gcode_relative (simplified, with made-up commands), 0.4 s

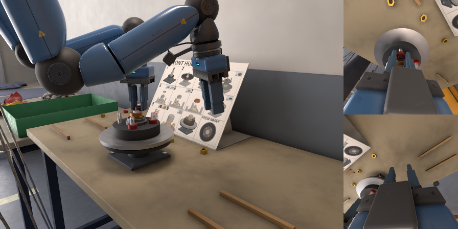R 462 -392 187, 14 -6 -99, -42 -91 0, 34. L 423 -123 149, 0 0 -100, 50 -87 0, 24. Base. Camera -22 -810 341, 62 74 -26, 76 -65 -2

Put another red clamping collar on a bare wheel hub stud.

T2 G91 G1 X0.3 Y-0.2 Z-9.8 A0.0 B0.0 C0.0 S0.0
